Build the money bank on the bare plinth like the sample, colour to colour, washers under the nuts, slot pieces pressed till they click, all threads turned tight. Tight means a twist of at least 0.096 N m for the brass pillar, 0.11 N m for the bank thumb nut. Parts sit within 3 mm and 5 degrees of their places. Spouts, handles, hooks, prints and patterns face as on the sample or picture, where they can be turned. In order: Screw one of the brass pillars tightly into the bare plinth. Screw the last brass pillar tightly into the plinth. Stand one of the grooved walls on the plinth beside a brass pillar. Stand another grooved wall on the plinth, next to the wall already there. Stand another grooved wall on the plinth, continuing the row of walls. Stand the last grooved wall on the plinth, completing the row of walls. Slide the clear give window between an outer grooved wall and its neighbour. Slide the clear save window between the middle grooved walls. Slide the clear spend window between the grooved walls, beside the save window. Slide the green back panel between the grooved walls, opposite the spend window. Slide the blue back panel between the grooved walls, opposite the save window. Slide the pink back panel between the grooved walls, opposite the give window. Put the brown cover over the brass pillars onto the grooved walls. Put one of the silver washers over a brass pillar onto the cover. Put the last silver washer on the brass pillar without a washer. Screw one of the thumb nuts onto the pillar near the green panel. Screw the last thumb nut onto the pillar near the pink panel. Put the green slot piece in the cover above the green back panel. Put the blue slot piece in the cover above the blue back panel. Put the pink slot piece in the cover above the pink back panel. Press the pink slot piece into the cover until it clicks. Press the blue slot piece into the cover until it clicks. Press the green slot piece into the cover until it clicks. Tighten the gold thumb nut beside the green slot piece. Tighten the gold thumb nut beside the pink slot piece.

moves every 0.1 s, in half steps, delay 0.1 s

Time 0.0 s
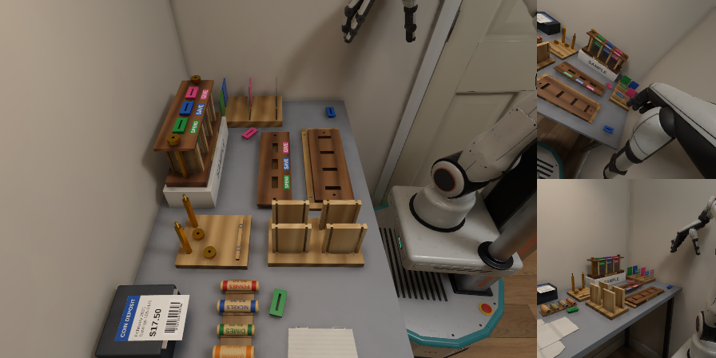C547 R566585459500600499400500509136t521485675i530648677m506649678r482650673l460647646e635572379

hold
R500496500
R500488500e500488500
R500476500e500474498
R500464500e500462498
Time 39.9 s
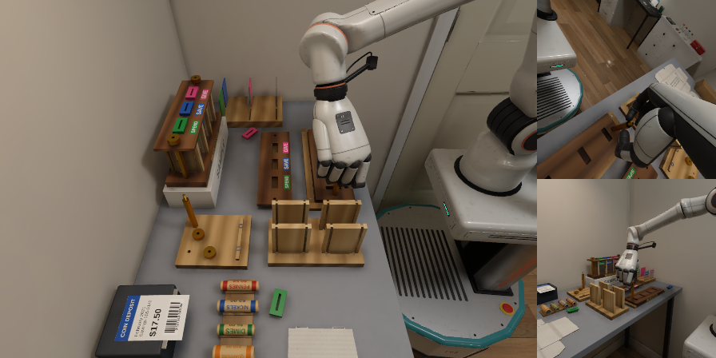C547 R531631373494598517535518408011t525544655i525590657m509562605r486557594l470555585e618531397

hold
R504498500
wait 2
Rt500501500i500498500
R502498502502502500500t499505500i500494500
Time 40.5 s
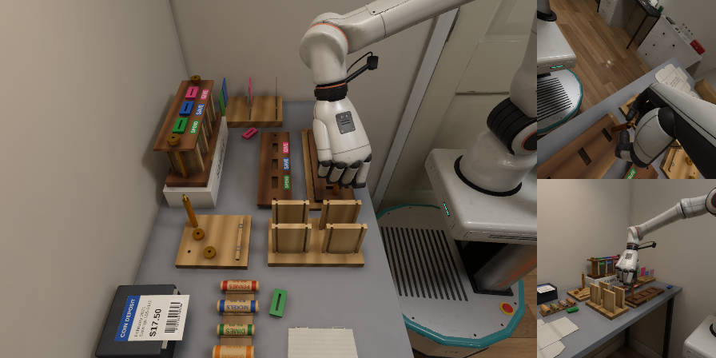C547 R532631373494598517535518408011t525544655i525590657m509562605r486557594l470555585e618530397

hold
R502498500t500504500i501494500
Rt500502500i501494500
R502500500498502500500t501502500i501494500
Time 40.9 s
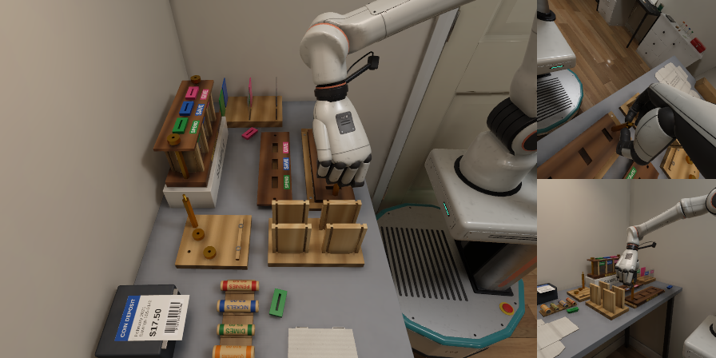C547 R532631373494598518534519408002t524549655i526583658m509562605r486557594l470555585e618530397

R502500502498512500500t500500499i500498498
R500500504500526500500t501505497i501494496m500500497r500500497l500501497
R500500504500546502500t501509495i502490494m500499495r500500496l501500496
R500498504500566502500t501510495i502489494m500500495r500500496l501501496
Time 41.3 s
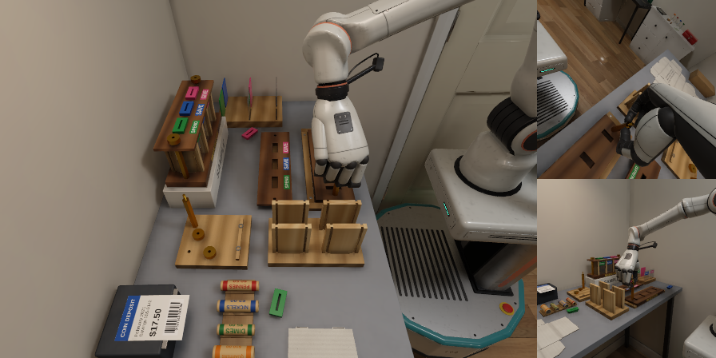C547 R532631373498598519515519403001t525549654i526582657m509562602r486557591l470556582e621529397

R502496504500578502500t501511495i502488494m500500495r500500496l501501496
R502496506500584502500m500500496r500500496
R502496506500582502500m500500496r500500496l500501497
R502496504500574502500m500500496r499501496l500501497
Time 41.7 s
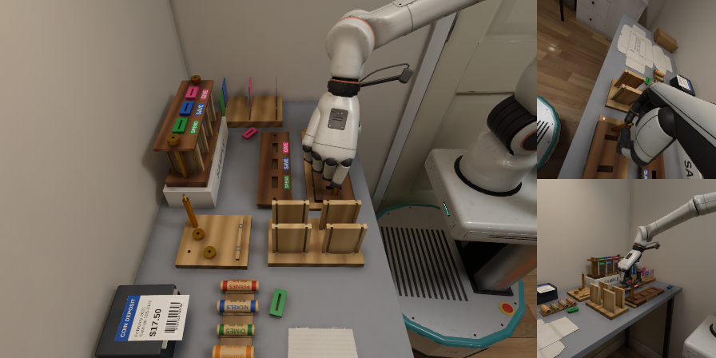C547 R532631374510598517456520412001t525550654i526582657m509562596r486557586l470557578e633527398

R502498504502570502500m500500496r499501496l500501497
R502498504502568502500m500500496r500501496l500501497
R504496504502560502500m500501496r500501497l500501497
R504496504502558502500
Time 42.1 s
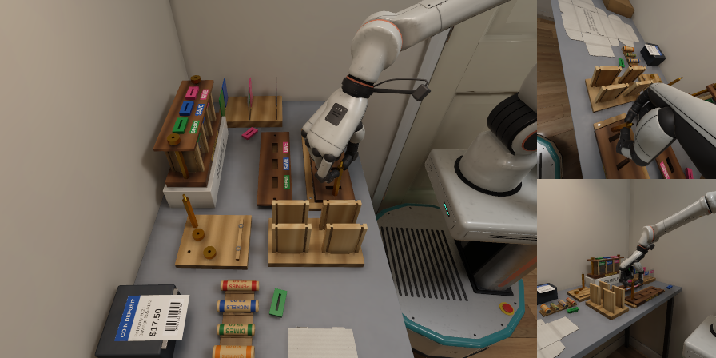C547 R532631374517598510419520445001t525550654i526581657m509562591r486558581l469559574e643526398

R504498502502558502500m500502498r499502498l500501499
R504498502502556500500
R502498502502554500500
R502498502502554500500r500502499
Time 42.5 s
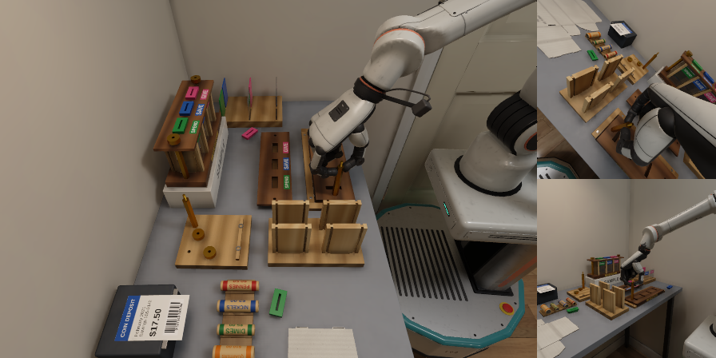C547 R533631374519598502403519485002t525549654i526581657m509564589r486560580l469560572e648526398

R504498502502554500500
R504498502502558498500
R504498502502560498500
R502498502502560498500
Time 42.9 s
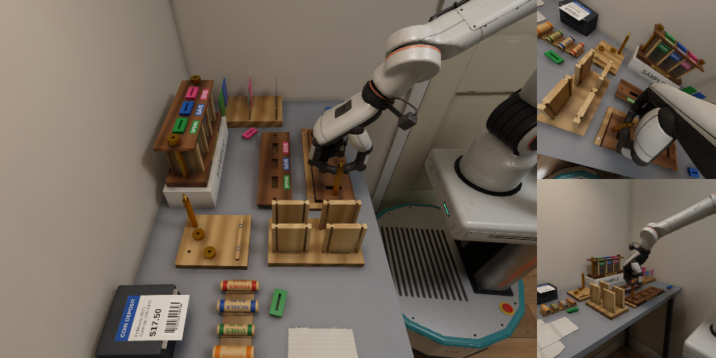C547 R533631374518598494406519528002t525549654i526581657m509564589r486561579l469560572e649526399

R504498502502570498500
R504498500500580498500
R504498500500588498500
R504498500500598498500
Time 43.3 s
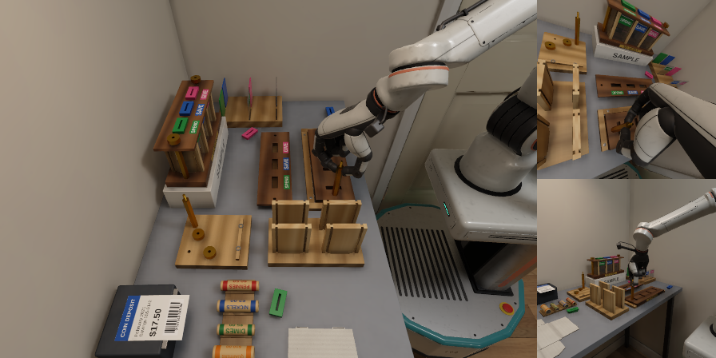C547 R534631373510598484445519582002t525549654i526581657m509564589r486561579l469560572e642526397

R504498498500602496500
R502498498500604496500
R502498498500604496500
R502498498498604498500
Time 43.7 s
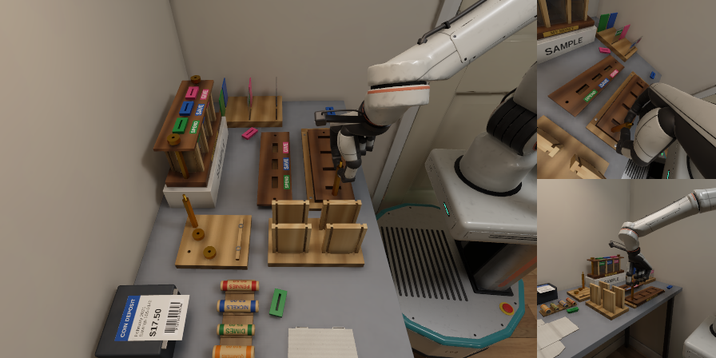C547 R534631373495598482521518596002t525549654i526581657m509564589r486561579l469560572e627528390

R502498498498602498500
R500498498496604498500
R500498498496606498500
R500498498496604498500
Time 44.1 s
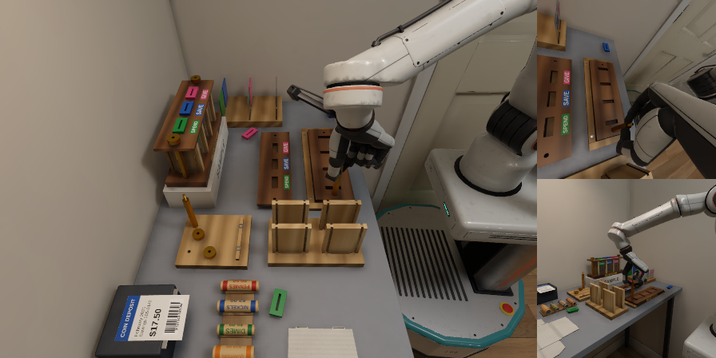C547 R533631372485598490578518560002t525549654i526581657m509564589r486561579l469560572e614532387

R498498498496598500500
R498498500498590500500
R500496502498574500500
R500496502496552502500
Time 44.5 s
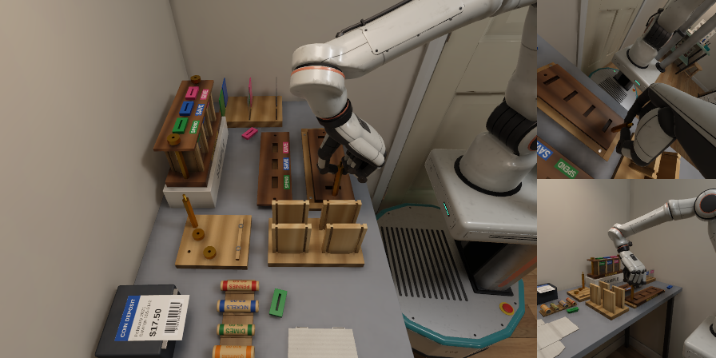C547 R532631372482598502598518498002t525549654i526581657m509564589r486561579l469560572e608535389

R500496502496530502500
R502496502498512502500
hold
hold
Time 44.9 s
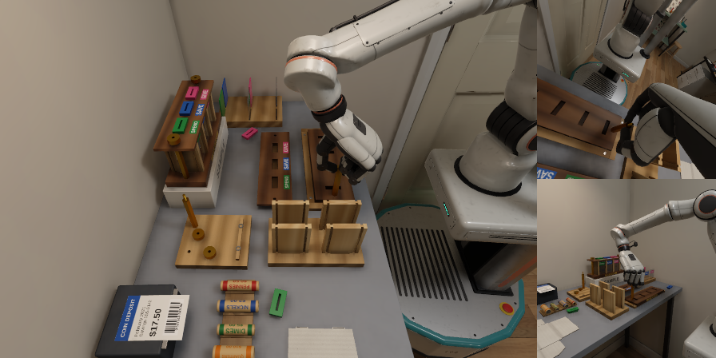C547 R532631372482598504597518485002t525549654i526581657m509564589r486561579l469560572e608535390

R502496504498502502500t500506498i501493497
Rt500501500i500499500
R502498502500502502500t500499500i500501500
R502498502t501498499i500502499
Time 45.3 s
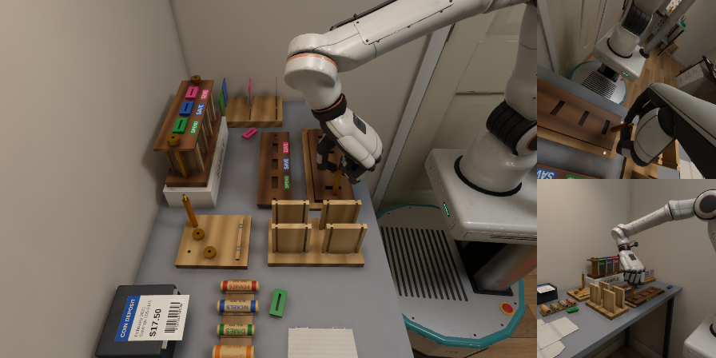C547 R532631372482598503597518483003t524548655i525582657m509564589r486561579l469560572e609534391

Rt501498499i500502499
R502498502500496500500t500497500i499503500
R504498502500484500500t500495500i499507500m500498505r500499502l500499502
R504498502500470500500t499497500m500499508r500497509l501497507
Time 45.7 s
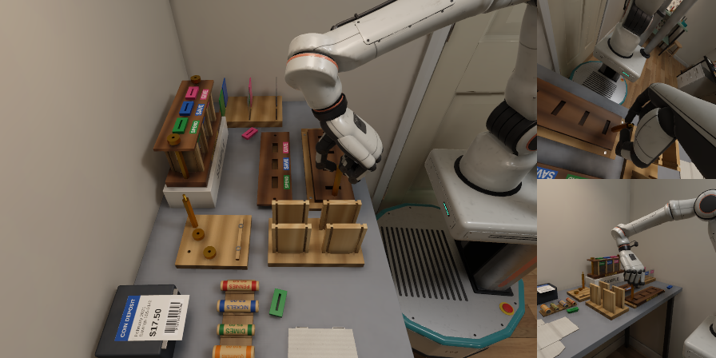C547 R532631372482598502598518492010t525544654i525588657m509563592r486560581l469559574e609534391

R504498502500452500500m499499508r500498506l500498505
R504500502500434500500m499500509r500496506l502497505
R504500502500416500500t500500501m500499508r500497505l501498504
R504498504502406500500m500499505l501498504
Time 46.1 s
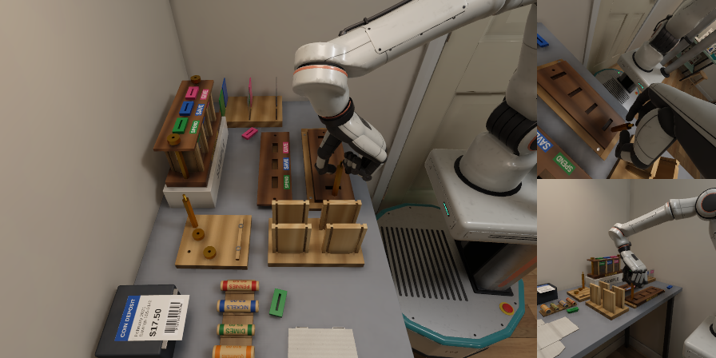C547 R533631372483598492592519536012t524543654i525591657m509562602r486556589l470555580e611534388

R504498504502400500500m500500503r500500503
R502498504502398500500r500501502l501500502
R502498506502398502500r500501502
R502498506502398502500m500500501r500501502l500501502
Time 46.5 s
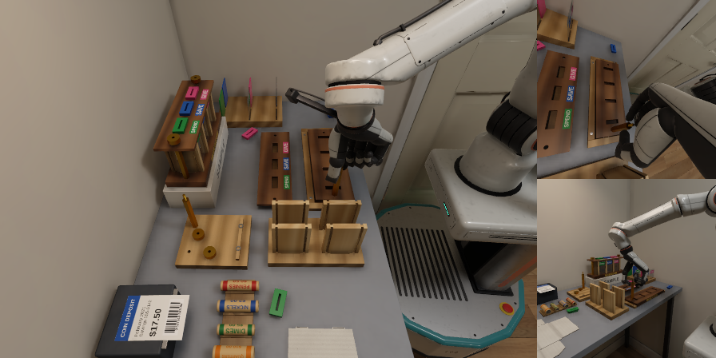C547 R533631372493598482540519589012t524543655i525591657m509562605r486556593l470555584e621530389

R500498506502398502500l500501501
R498496504502400502500
R498496504502398502500
R500498502500398502500
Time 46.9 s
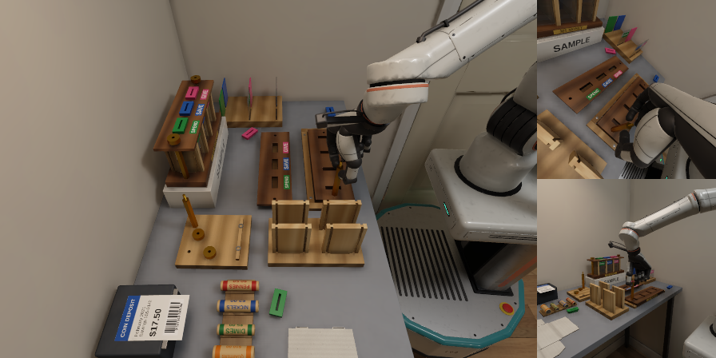C547 R533631373508598482465519592011t524543655i525591657m509561605r486557594l470555585e635527394

R500498502500402502500
R498498502500406502500
R498496502500416502500
R498496502498428504500
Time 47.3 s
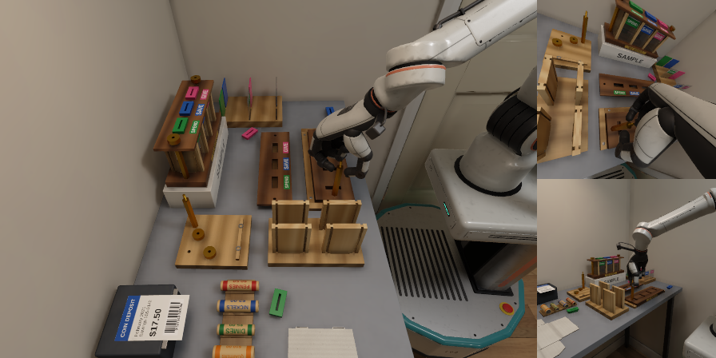C547 R533631374519598492414520547011t524543655i525591657m509561605r486557594l470555585e645526398

R500498502498436504500
R500498502498440502500
R498498500498444502500
R498498500498446502500
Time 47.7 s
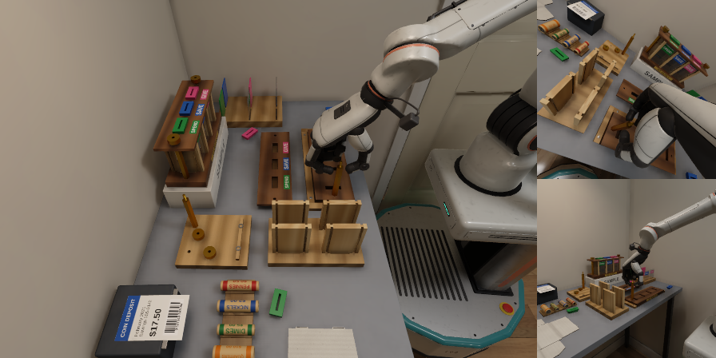C547 R533631374520598501402520502011t524543655i525591657m509561605r486557594l470555585e648526399

R500498500498446502500
R498498500498446502500
R498498500498446500500
R500498498498446500500
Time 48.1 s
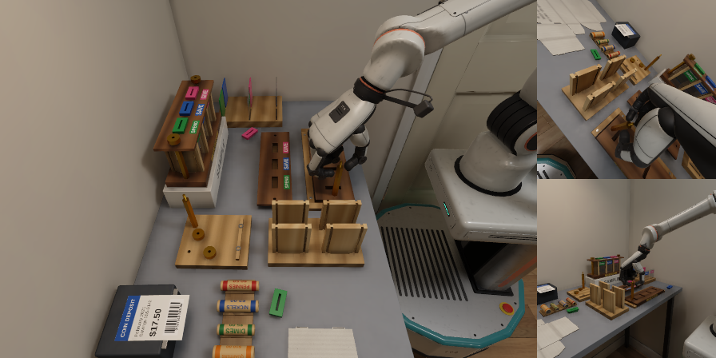C547 R533631374518598510412520457011t524543655i525591657m509561605r486557594l470555585e646526398

R500498498498444500500
R500500500498440500500
R500500498496436498500
R500498498498432498500
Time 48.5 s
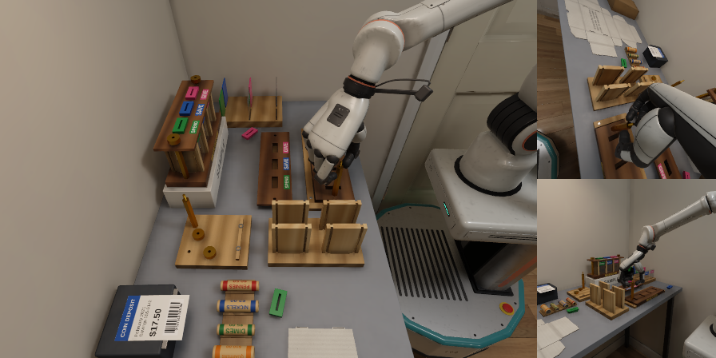C547 R532631374511598516442520421011t524543655i525591657m509561605r486557594l470555585e639526398

R500498498498428498500
R502500498498424498500
R502500498498416498500
R502500498498410498500
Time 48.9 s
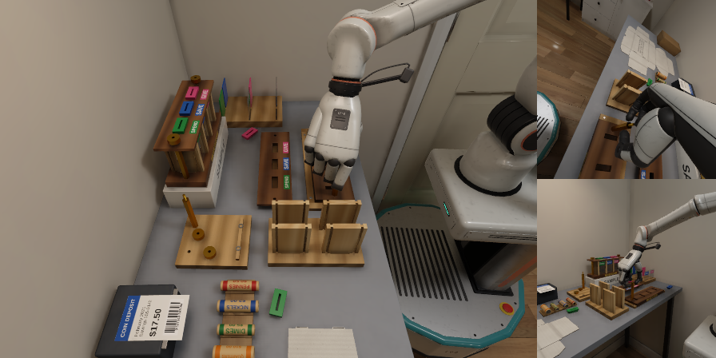C547 R532631374501598520490520402011t524543655i525591657m509561605r486557594l470555585e627528398

R502500498500420498500
R502500498500444496500
R502498500500468496500
hold
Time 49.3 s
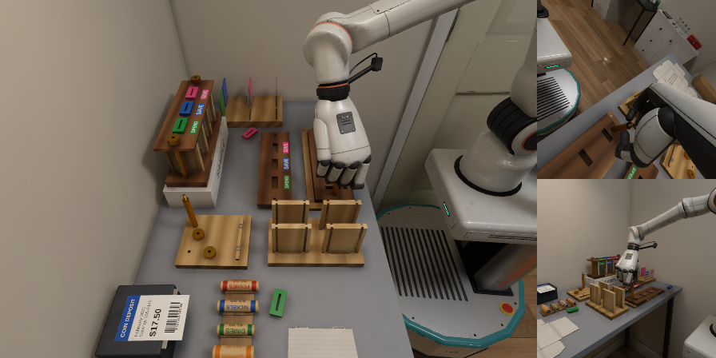C547 R531631373493598518535519408011t524543655i525591657m509561605r486557594l470555585e619530397

hold
hold
Rt500503500i500497500
R502498500500504500500t500505500i500495500
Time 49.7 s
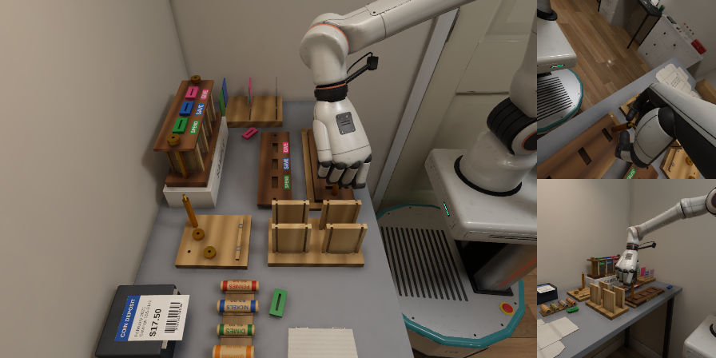C547 R532631373494598518535519408010t524544655i525590657m509561605r486557594l470555585e618530397

Ri501495500
Rt500503500i501495500
Rt500502500i501495500
R502498502500502500500t500503500i500495500
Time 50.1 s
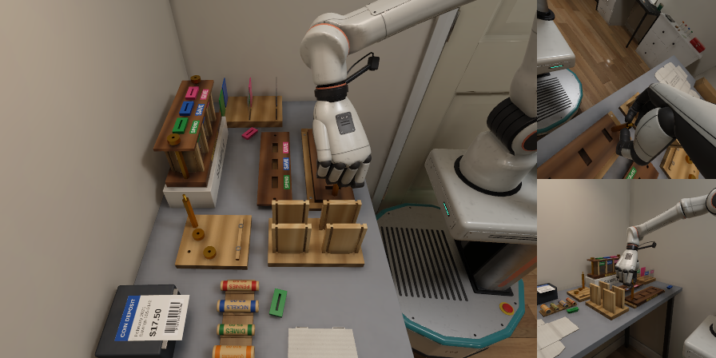C547 R532631373494598518534519408003t524548655i526584657m509561605r486557594l470555585e618530397

R502498502500512500500t500498500i500495500
R502500502500526500500t500501499i500498499
R500500502500546500500t501506496i501494496m500500497r500501497l500500498
R500500504500564502500t502511495i502491495m500499495r500500496l501500496
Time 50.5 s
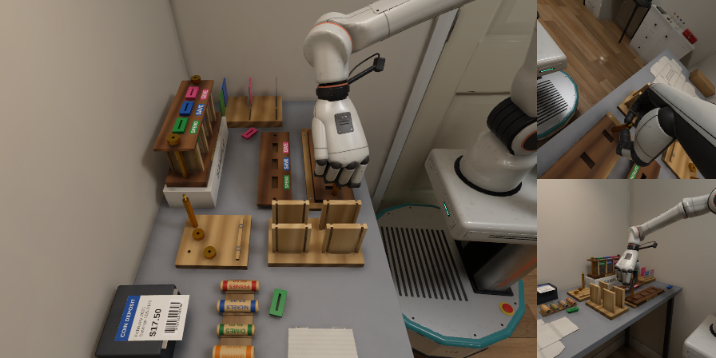C547 R532631373499598520514520403002t524548655i526582657m509562604r486557593l470556584e621529397

R502498506500578502500t502512495i502489494r500500496l501501496
R502498506500584502500t501512495m500500495r500500496l501501496
R502498506500582502500i502488494m500500495r500500496l501501496
R504498504500576504500m500500496r500501496
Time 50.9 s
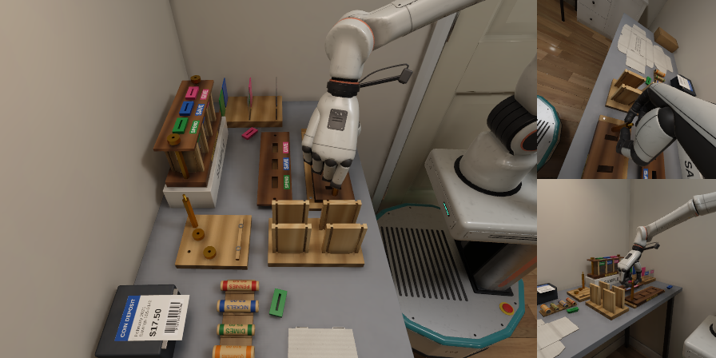C547 R532631374511598517456520412001t525550654i526582657m509561597r486557587l470557579e633527398

R504498504500570504500m500500496r500501496l500501497
R504498504502566502500m500500496r499501496l500501497
R504498504502560500500m500500496r499501496l500501497
R504498504502556502500m500501497r499501497l500501497
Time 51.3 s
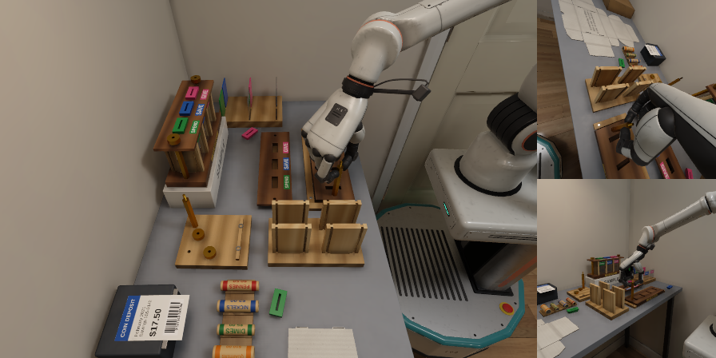C547 R532631374517598510419520445000t525550654i526582657m509561592r486558582l470558575e643526398

R504498504502556502500
R504498502502556500500m500502498r500502498l500501499
R504498502502554500500
R504498502502554500500
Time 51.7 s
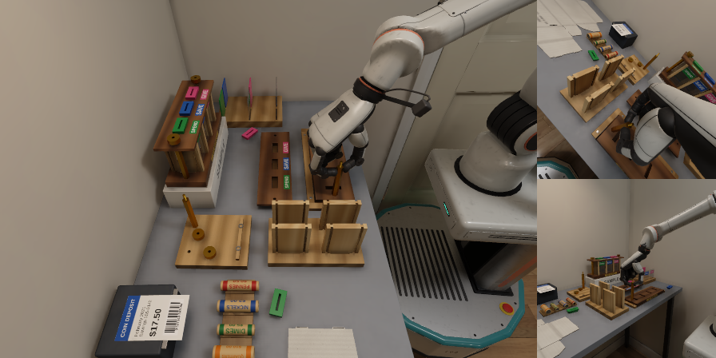C547 R533631374519598503403519483001t525550654i526582657m509563590r486560580l469559573e648526398

R504498502502556500500
R504498502502558498500
R504498502502558498500
R504498502502560498500
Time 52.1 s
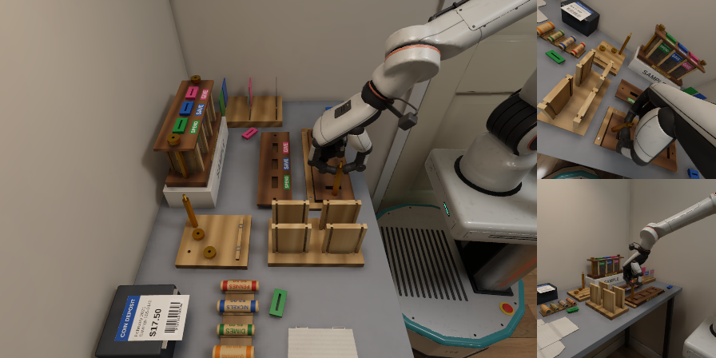C547 R533631374519598494406519526001t525550654i526582657m509563589r486560580l469559573e648526399

R504498502500570498500
R504498502500580498500
R506498500502588498500
R506498500502594498500
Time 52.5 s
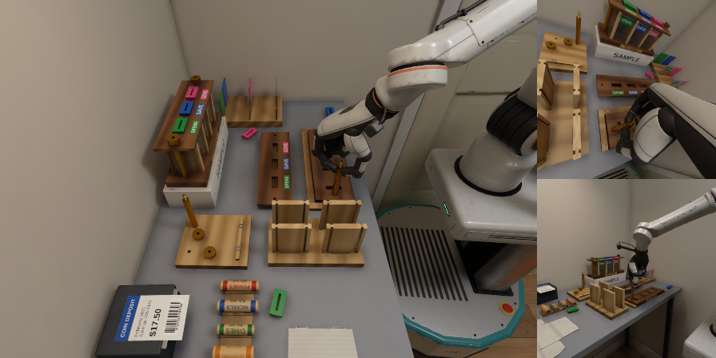C547 R534631373510598484444519581001t525550654i526581657m509563589r486560580l469559573e642526397

R504498500500600498500
R504498498498604498500
R502498498498604498500
R502498498498604496500
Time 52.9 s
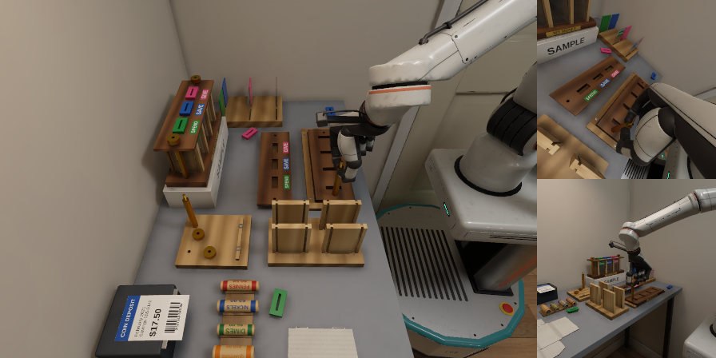C547 R534631373497598482509518598001t525550654i526581657m509563589r486560580l469559573e628528390

R502498498498602496500t499511495m500501499r499501499
R500498498496602498500
R500498498496604500500
R500498498496604500500
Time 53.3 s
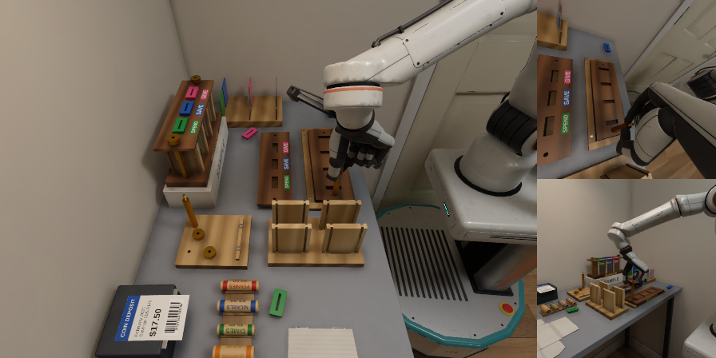C547 R533631372485598489577518562002t524550655i526581657m509564589r485561579l469559572e615532387

R498498498496600500500
R498498498496590500500
R498498500496574500500
R498498500496552502500
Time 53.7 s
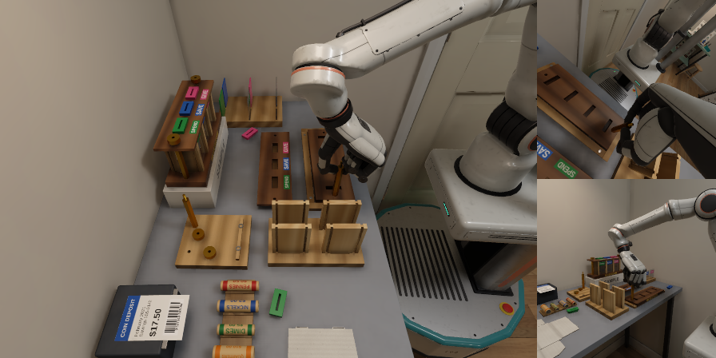C547 R533632372483598502598517499002t524550655i526581657m509564589r485561579l469559572e608535390

R500498502498532502500
hold
R500498502498502502500
hold
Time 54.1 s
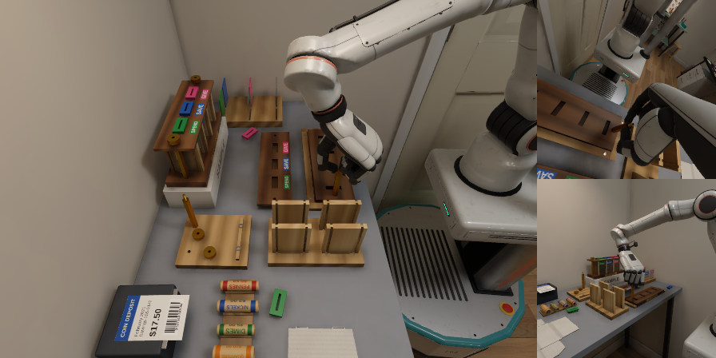C547 R532632372483598504597517485001t524550655i526581657m509564589r485561579l469559572e608535391

hold
R500498502500502502500t500506498i502492496
Rt500501499i500499499
Rt500499500i500501500
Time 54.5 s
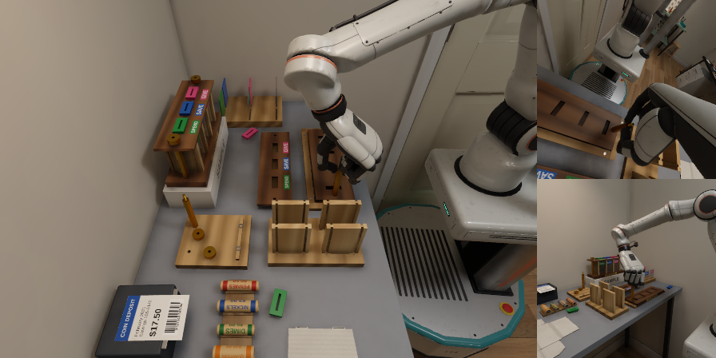C547 R532632372483598503597518484002t524549655i526582657m509564589r485561579l469559572e608535391

R502498502500500502500t500498500i500501500
Rt500498500i500502500
R502498500500498500500t500497500i500503500
R502498500500486498500t500494500i499507500m500499505r500499502l501498503
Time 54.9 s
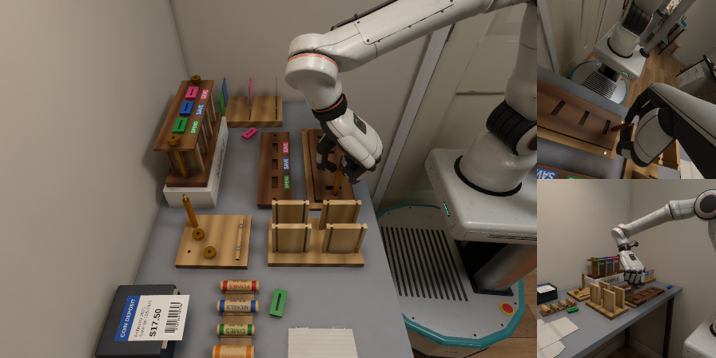C547 R532631372482598503597518484006t524547655i526585657m509564589r485561579l469559572e609534391

R502500502500470496500t500496500m500497510r500499505l501497504
R504500502500452494500t500498500m500497511r501496507l501497508
R504498502501434490500i500501499m500500509r500498509
R504498502503416488500m500501506r500500505l501499505
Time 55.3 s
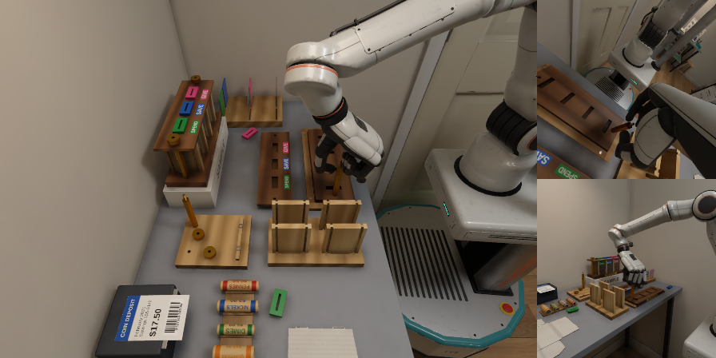C547 R533631372488599496595513527011t524543655i525590657m509562602r486557589l469556581e607536388

R502500502507404486500m500500503r500501505
R502500502511398487500m500500503r500500503l501500503
R502498502515398489500r500500503
R502498504516398493500r500499502
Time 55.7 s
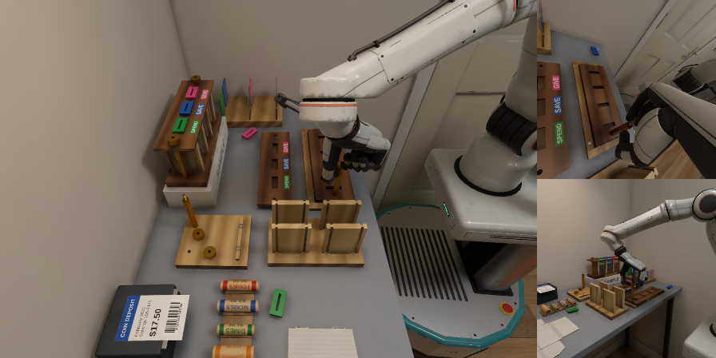C547 R533632373500600499550501587012t524543655i525591656m509562605r486558593l470555584e610535383

R502498504516398495500
R504498504514398499500
R502496504510398501500
R502496504504398502500
